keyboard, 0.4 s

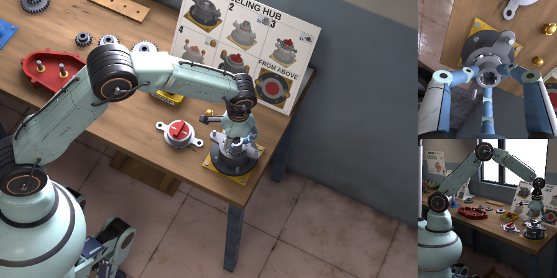R 89 1722 916, -1 100 0, 49 1 87, 35, tips 0 -24 146, 23 13 146, -22 13 146. Base. Camera 1834, 1 88 47, 100 -1 0

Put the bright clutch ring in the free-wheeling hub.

> f13 x15 index -1 0 -1 middle 0 1 0
